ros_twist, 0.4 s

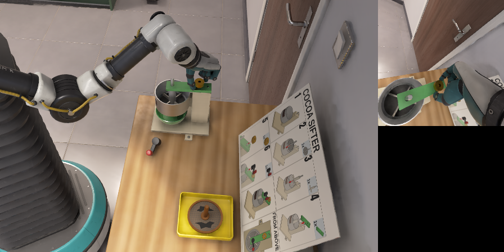R 624 -252 188, -1 -3 -100, 97 25 -1, 22, tips 14 21 125, 15 72 126, 6 44 64, -10 42 57, -22 41 52. Base. Camera 244 -880 924, 30 53 -79, 90 -44 4

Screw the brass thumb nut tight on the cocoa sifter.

twist: {linear: {x: -0.069, y: -0.044, z: -0.004}, angular: {x: 0.06, y: -0.03, z: 0.00}}
gripper: {position: 0.047}
thumb: {thumb_x: 0.002, thumb_y: -0.021, thumb_z: 0.001}
index: {index_x: 0.000, index_y: 0.022, index_z: 0.001}
middle: {middle_x: 0.000, middle_y: -0.001, middle_z: 0.017}
ring: {ring_x: 0.000, ring_y: 0.000, ring_z: 0.011}
little: {little_x: 0.002, little_y: -0.005, little_z: 0.014}
cmd_vel: {linear: {x: 0.000, y: 0.000}, angular: {z: 0.000}}
